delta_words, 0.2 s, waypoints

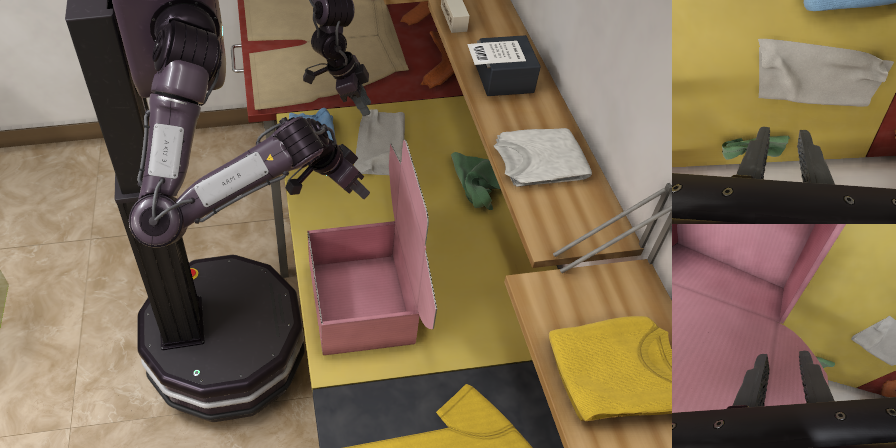R 37 1128 1094, 48 85 21, -58 13 81, 31. L 64 1202 1454, 43 90 0, 6 -3 100, 28. Base. Camera 1397, -1 75 66, 100 1 0

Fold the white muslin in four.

R left 1 up 1 away 2 tipaway 0 L left 1 away 3 tipaway 0 B501474500
